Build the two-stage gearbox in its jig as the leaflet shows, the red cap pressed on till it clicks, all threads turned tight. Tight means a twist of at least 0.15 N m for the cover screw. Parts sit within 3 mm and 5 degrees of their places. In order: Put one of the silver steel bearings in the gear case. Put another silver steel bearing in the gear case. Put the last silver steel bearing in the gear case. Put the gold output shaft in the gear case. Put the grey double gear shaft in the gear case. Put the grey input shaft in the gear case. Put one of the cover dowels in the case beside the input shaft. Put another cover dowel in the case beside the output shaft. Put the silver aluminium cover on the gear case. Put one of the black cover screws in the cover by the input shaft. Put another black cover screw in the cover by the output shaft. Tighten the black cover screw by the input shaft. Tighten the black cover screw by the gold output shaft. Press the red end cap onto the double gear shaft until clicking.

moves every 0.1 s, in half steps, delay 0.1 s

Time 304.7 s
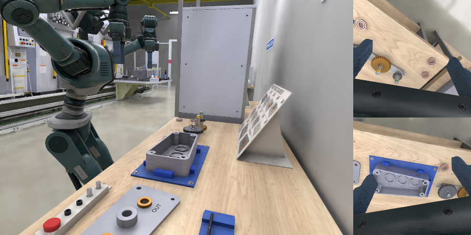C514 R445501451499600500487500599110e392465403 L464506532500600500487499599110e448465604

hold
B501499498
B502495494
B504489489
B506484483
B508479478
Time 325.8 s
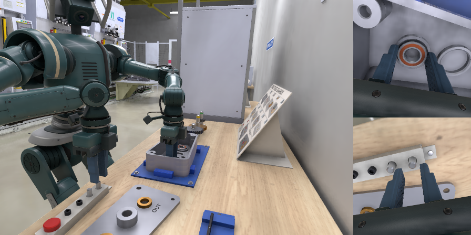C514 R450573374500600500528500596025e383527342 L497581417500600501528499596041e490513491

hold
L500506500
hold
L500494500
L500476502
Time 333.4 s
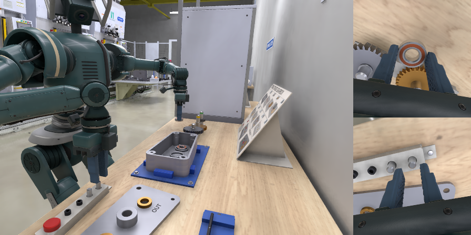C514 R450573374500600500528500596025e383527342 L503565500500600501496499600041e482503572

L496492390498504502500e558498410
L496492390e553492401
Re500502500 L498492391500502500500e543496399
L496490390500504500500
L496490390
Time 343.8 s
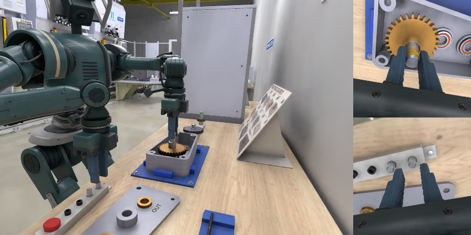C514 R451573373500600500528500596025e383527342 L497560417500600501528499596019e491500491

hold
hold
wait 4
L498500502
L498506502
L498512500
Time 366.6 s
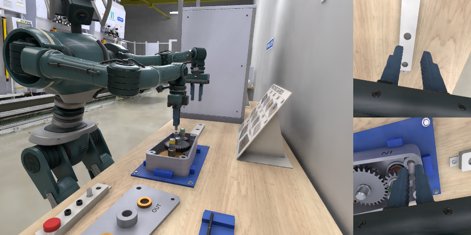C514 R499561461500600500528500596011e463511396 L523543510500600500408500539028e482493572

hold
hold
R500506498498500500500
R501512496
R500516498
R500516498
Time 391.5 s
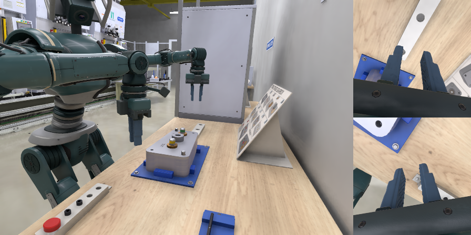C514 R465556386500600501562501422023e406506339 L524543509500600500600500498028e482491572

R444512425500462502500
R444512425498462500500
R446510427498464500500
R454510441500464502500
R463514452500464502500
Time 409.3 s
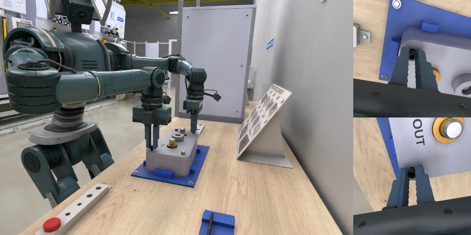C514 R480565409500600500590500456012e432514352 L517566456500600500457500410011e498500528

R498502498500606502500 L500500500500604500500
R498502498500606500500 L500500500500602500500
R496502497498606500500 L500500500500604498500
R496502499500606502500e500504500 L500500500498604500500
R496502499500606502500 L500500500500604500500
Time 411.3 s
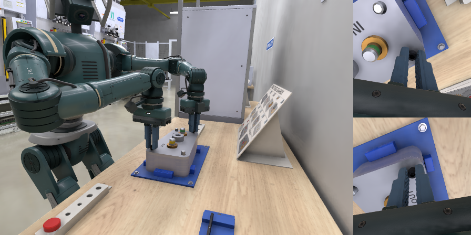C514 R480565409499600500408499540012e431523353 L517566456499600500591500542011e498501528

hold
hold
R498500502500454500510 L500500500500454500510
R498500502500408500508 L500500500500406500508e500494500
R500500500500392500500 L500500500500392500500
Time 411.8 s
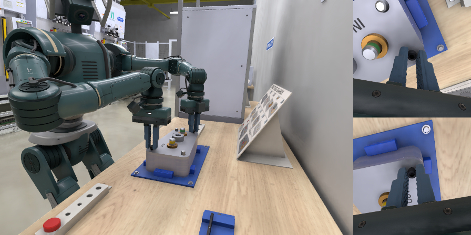C514 R479565409499600500400500507022e431522353 L517566456500600500572500569019e498501528

R500500498502390500500 L500500500500392500500
R500500500500392502500 L500500500500390500500
R500500500500392500500 L500500500500390500500
R502500500500392500500 L500500500500392500500
R500500500500392500500 L500500500500392502500
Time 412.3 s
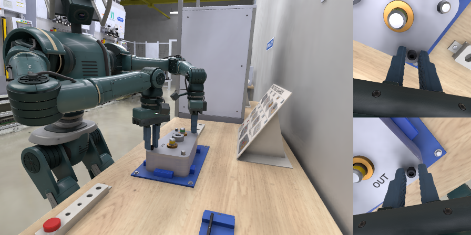C514 R479565408499600500444499417020e431519352 L517566456500600501477500597019e498501528

R500500502502392500500 L500500500500392502500e500496502
R500500500502392500500 L500500500500392500500
R500498498500392500500 L500500500500390500500
R500498500500392498500 L500500500500390500500
R500500502500390500500 L500500500500390500500
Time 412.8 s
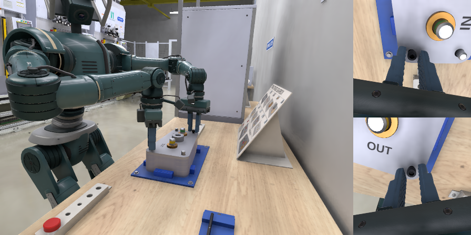C514 R479565409499600500543500410020e431516352 L517566456500600500404500528019e498500528

R500500500500392500500 L500500500500392500500
R502500500500392500500 L500500500500392500500
R500500500500392500500 L500500500500390500500e502492498
R500500500500392500500 L500500500500392502500
R500500500502390500500 L500500500500392502500
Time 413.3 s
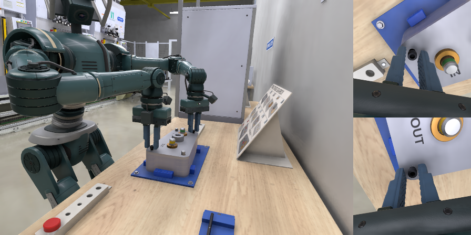C514 R479565409499600500600501491020e432514351 L517566456500600500427500432019e498500528

R500500500502390500500 L500500500500390500500
R500500500500392500500 L500500500500390500500
R500500500500392500500 L500500500500390500500
R500500500500392500500e502484498 L500500500502390500500
R500500498500392500500 L500500500502392500500
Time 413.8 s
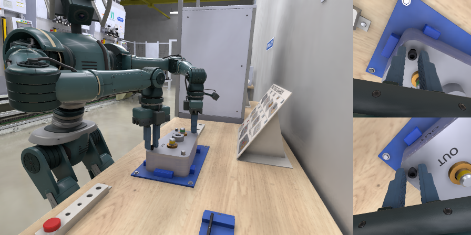C514 R480565409499600500558500581020e432512351 L517566456500600500523501403019e498500528

R500500500500408500481 L500500500500408500481
R500500500500484500500 L500500500500484500500
R500500500500566500500 L500500500500566500500
R500500500500604500500 L500500500500602500500e502496500
R500500500500610500500 L500500500500608500500
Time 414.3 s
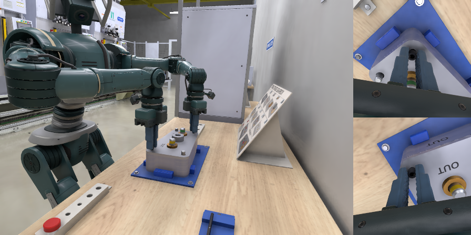C514 R480565409499600500564500577012e432512351 L517566456500600500516500401012e498500528

R500500500500608500500 L500500500500610500500
R500500500500608500500 L500500500500610500500
R498500498500608500500 L500500500500608500500
R498500498500610500500 L500500500500608500500
R498500498500610502500 L500500500500610500500
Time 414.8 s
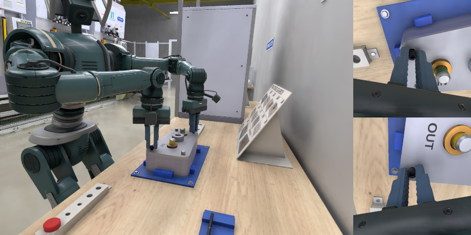C514 R480565409500600501599500483012e431514351 L517566456500600501423500437012e498500528

R498500500500608502500 L500500500498608500500
R498500500498610502500e500502500 L500500500498608500500
R498500500498608502500 L500500500500608500500
R498500500500608500500 L500500500500610498500
R498500500500610500500 L500500500500610498500
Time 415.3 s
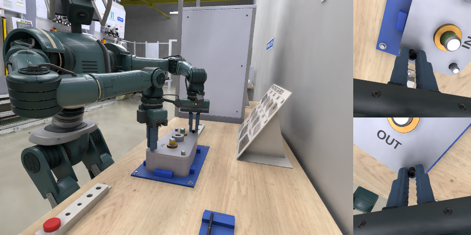C514 R480565409500600500535500406012e431516352 L517566456500600500406500535012e498501528

R498500500500608502500 L500500500500608500500e500496500
R498500500500608502500 L500500500500608500500
R498500500500610500500 L500502500500610500500
R498500500500608500500 L500502500500610500500
R498500500500608502500 L500502500500608500500
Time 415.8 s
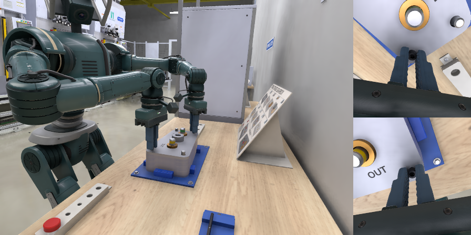C514 R480565409500600500437500423012e431519353 L517566456500600500484499599012e498501528

R498500500500608502500e502502500 L500502500500608500500
R498500500500610502500 L500502500500610500500
R498500500500610502500 L500502500500610500500e500494502
R498500500500608500500 L500502500498608500500
R498500500500602500500 L500502500498602500500
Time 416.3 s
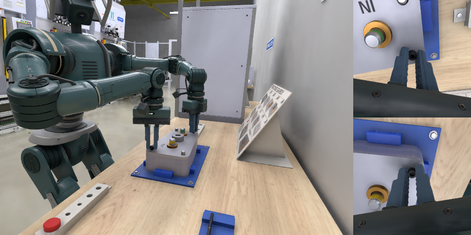C514 R480565409500600500401500516012e431522353 L517566456499600500577500564012e498500528

R498498500500562502500 L500502500500562500500
R498498500500520502500 L500500500500520500500
hold
hold
R498498500500454500510 L500500500500454500510
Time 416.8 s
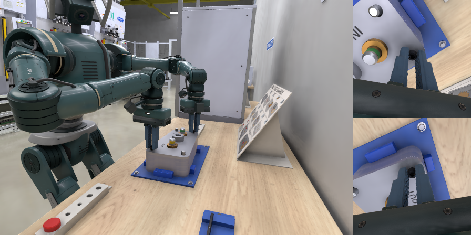C514 R480565409499600500410499543012e431523353 L517566456499600500592501540012e498500528

R498498500500408500507 L500500500500408500507
R498498500500392500500 L500500500500392500500
R500500500500390500500 L500500500500392500500
R502500500500390500500 L500500500500390500500
R502500500500392500500 L500500500500390500500
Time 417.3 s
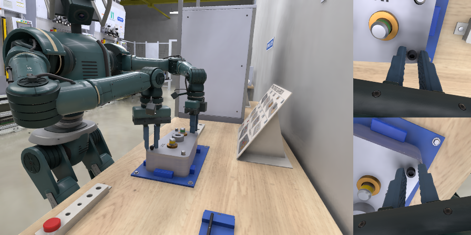C514 R479565409499600500414499449019e431520353 L517566456500600500518500598019e498501528

R500500500500392500500 L500500500500392502500e500496500
R500500500500390500500 L500500500500392502500
R500500500500390500500 L500500500500390500500
R500500500500392500500 L500500500500392500500
R500500500500392500500 L500500500500392500500
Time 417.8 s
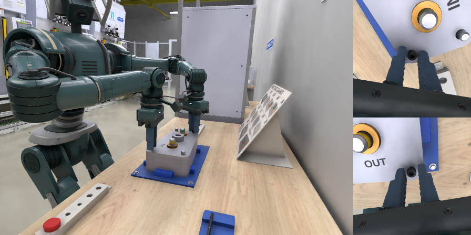C514 R479565409499600500501500400019e431517352 L517566456500600500424500565019e498501528

R500500500500392500500 L500500500500390500500
R500500500502390500500 L500500500500392500500e500496500
R500500500502390500500 L500500500500392502500
R500500500500392500500 L500500500500390502500
R500500502500392500500 L500500500500392500500
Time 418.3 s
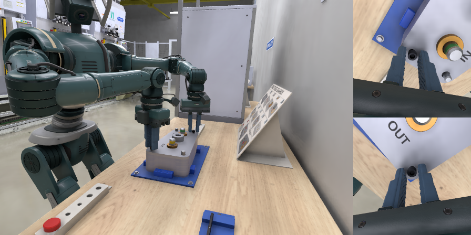C514 R479565408499600500587501450019e432515352 L517566456499600500406499467019e498500528

R500500502500390500500 L500500500500392500500
R500500500500392500500 L500500500500390500500
R500500500500392500500 L500500500502392500500e500492498
R500500500500390500500 L500500500500392500500
R500500498502392500500 L500500500500390500500
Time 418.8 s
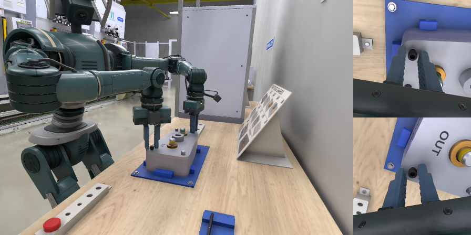C514 R479565409499600500586501550019e432513351 L517566456500600500481500402019e498500528

R500498500502392500500 L500500500500390502500
R500500500500390500500 L500500500500390502500
R500500500500406500481 L500500500500406500481
R500500500500484500500e502492500 L500500500500484500500
R500500500500566500500 L500500500500566500500
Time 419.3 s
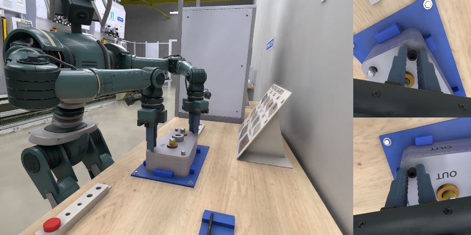C514 R479565409499600500530500595013e432511351 L517566456500600500552500415012e498500528

R500500500500602500500 L498500500500602500500
R500500498500610500500 L498500500500610498500
R500500498500610500500 L500500500500610498500
R500500498500610500500 L500500500500610500500e500496500
R500500498498608502500 L500500502500608500500
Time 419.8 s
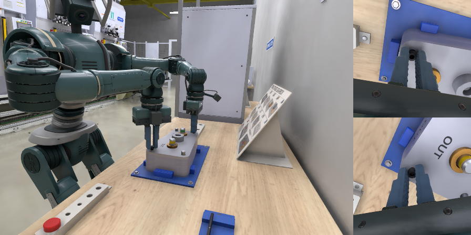C514 R480565409499600501597500524012e432513351 L517566456500600500455500411011e498500528

R498500498498608502500 L500500502500608500500
R498500498498610500500 L500500502500608498500
R498500498498610500500 L500500502500608498500
R498500498500608500500e498506500 L500500502500610500500
R498500498500608500500 L500500502500610500500
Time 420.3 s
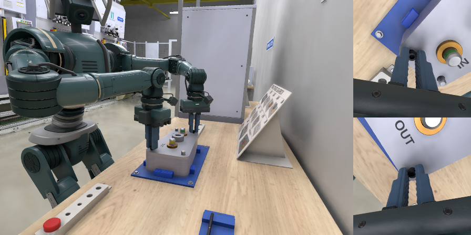C514 R480565409500600501570501429012e431515352 L517566456500600500400500494011e498501528

R496500497500610502500 L500500502500608498500
R496500499500610502500 L500500502500608498500
R496500499498608502500 L500500502502608500500
R496500499498608502500e502504502 L500500502502610500500e500494498
R496502499500608502500 L500500502500610498500
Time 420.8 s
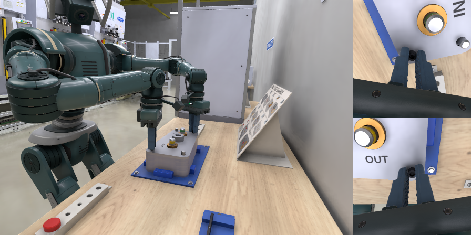C514 R480565409500600500473500404012e431518352 L517566456499600500445499583011e498501528

R496502499500610502500 L500500500500608498500
R496502499500610502500 L500500500500608500500
R496502499500608502500 L500500500500610500500
R498502502500608502500 L502500500500610500500
R498502502500608500500 L502500500500608500500
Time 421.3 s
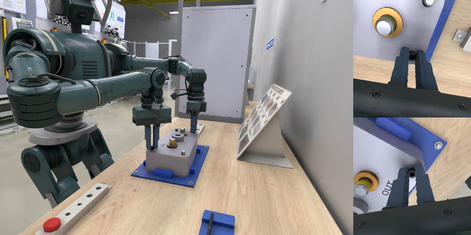C514 R480565409500600500403500475012e431521353 L517567456499600500545500590011e498501528

R498502502500610500500e500506502 L500500500500608498500
R498502502500602502500 L500500500498602498500
R498502502500562502500 L500500500500564500500
R498502500502520500500
L500500500500502500500
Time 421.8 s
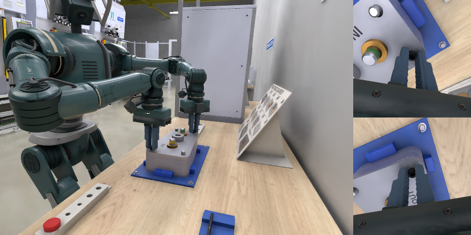C514 R480565409500600500410500543012e431523353 L517567456500600501592500540011e498501528

hold
hold
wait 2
R498502500500454502510 L500500500500454500510
R498502500500406502507 L500500500500408500508e500494500
R500500502500390500500 L500500500500392500500
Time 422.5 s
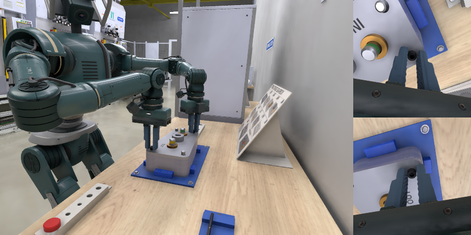C514 R479566409499600500400499510022e431522353 L517567456500600501572500569019e498501528

R502498500500392498500 L500500500500392500500
R500498500500392500500 L500500500500392500500
R500500500500390500500 L500500500500390500500
R502500500500390500500 L500500500500390500500
R500500500500392500500 L500500500500392500500
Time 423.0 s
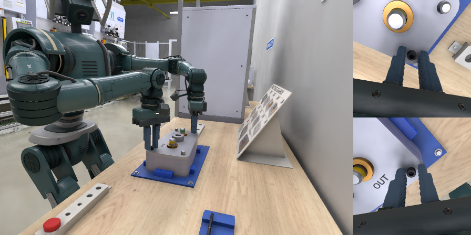C514 R479565409499600500442499419019e431519352 L517567456500600501476499597019e498501528

R500500500502392500500 L500500500500392500500e500494500
R500500500502392500500 L500500500500392500500
R500500500500392500500 L500500500500392500500
R500500500500390500500 L500500500498390500500
R500500500500390500500 L500500500498390500500
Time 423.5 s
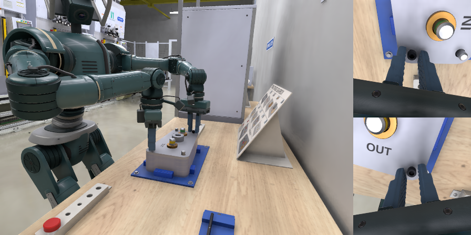C514 R479566409499600500541500409019e431516352 L517567456500600500404500528019e498500528

R500498500500392498500 L500500500500392502500
R500498500502392500500 L500500500500392502500
R500500500500390500500 L500500500500390500500e500496500
R500502500500392500500 L500500500500392500500
R500500500500392500500 L500500498500392500500
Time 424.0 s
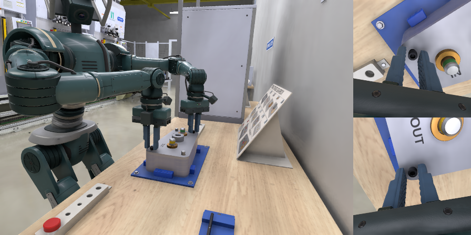C514 R479565409499600500599501489019e432514351 L517567456500600500427500432019e498500528

R500500500500390500500 L500500498500390500500
R500500500500390500500 L500500500500390500500
R500500500500392500500 L500500502500392502500e502492498
R502500500500392500500 L500500500500392502500
R500500500500390500500 L500500500502390500500
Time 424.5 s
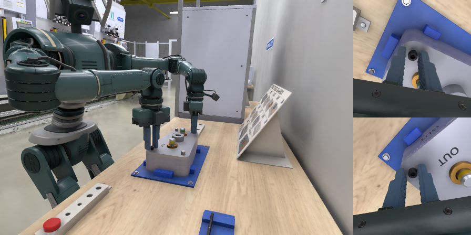C514 R479565409500600500559500581019e432512351 L517567456500600500523500403019e498500528

R500500500500406502481 L500500500502406500481
R500500500500484502500 L500500500500484500500
R500500500500566500500e500498500 L500500500500566500500
R500500500500604500500 L500502500500604500500
R500500500500610500500 L500502500500610500500
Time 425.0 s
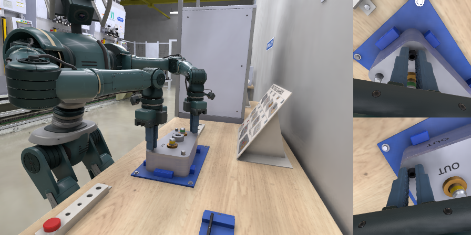C514 R479565409499600500564501577012e432512351 L517567456500600501516501401012e499500527

R500500500500610500500 L500502500500608500500
R500500500500608500500 L500502500498608500500
R500500498500608500500 L500502500498610500500
R498500498498610500500 L500502502500610500500
R498500498498610500500 L500502502500608500500
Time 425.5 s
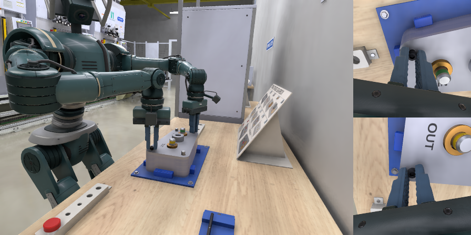C514 R480566409499600500599501483012e432514351 L517567456499600500423500437012e498501528

R498500498500608500500e498504500 L500502502500608500500
R498500498500608500500 L500502502500608498500
R498500498498610502500 L500502502500608498500
R498500500500608502500 L500502502500610500500
R498500500500608500500e498504500 L500502502500610500500e500494498
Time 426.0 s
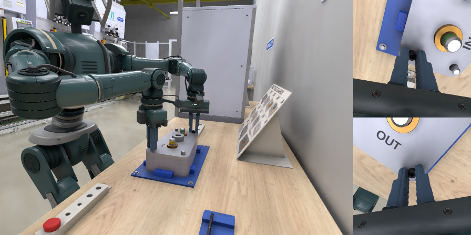C514 R480566409499600501535501406012e431517352 L517567456500600500407500536012e498501528

R496500499500608502500 L500502502500608500500
R496500499500610502500 L500502500500608500500
R496500499500610502500 L500502500500608498500
R498500500500610502500 L500502500500610498500
R498500500500608502500 L500502500500610500500
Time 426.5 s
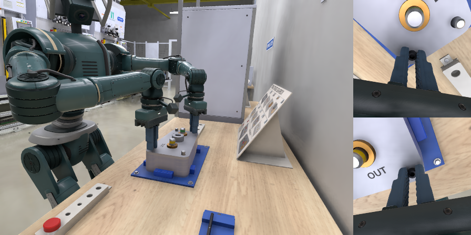C514 R480566409500600501429500430012e431519352 L517567456500600500494500600012e498501528

R498500500500608502500 L500502500500610500500
R498500500500608502500 L500502500500608500500
R498500500500608502500 L500502500500608500500
R498500500498610502500 L500502500500608498500
R498500500498602502500e500506502 L500502500500602498500
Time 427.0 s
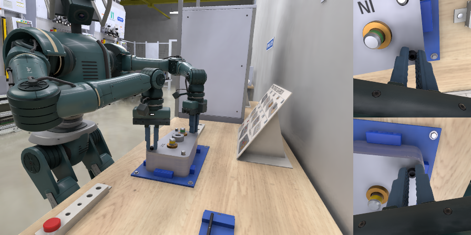C514 R480566409499600500401499516012e431523353 L517567456500600500577500564012e498501528

R498500500500562500500 L500502500500564500500
R498500500500522500500
L500502500500502500500
hold
hold
R498500500500452500510 L500502500500454500510
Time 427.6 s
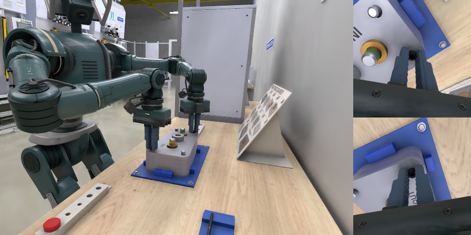C514 R480566409500600500410500544012e430523353 L517567456500600500592500540012e498501528

R498500500500406500508 L500502500500406500507
R500500500500390500500 L500500500500390500500e500496502
R502500500500390500500 L500498500500390500500
R500500500500390500500 L500498500500392500500
R500500500500390500500 L500500500500392500500
